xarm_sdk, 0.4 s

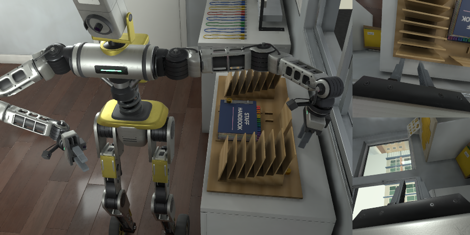R 373 -45 1020, 70 71 -1, 6 -7 -100, 30. L 229 652 1065, 0 -21 -98, -100 5 -1, 36. Base. Camera 1185 446 1894, -77 -16 -62, -17 98 -5
right.set_servo_cartesian([373.2, -45.0, 1020.3, -90.5, -5.0, -44.5])
right.set_gripper_position(231)
left.set_servo_cartesian([228.8, 651.8, 1065.4, -179.4, -12.2, -93.2])
left.set_gripper_position(277)
base.move(0.0, 0.0, 0.0)

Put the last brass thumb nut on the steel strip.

right.set_servo_cartesian([373.2, -45.0, 1020.4, -90.5, -5.2, -44.5])
left.set_servo_cartesian([213.7, 681.2, 990.5, -180.2, -11.0, -84.8])
base.move(-0.1, 0.0, 0.0)
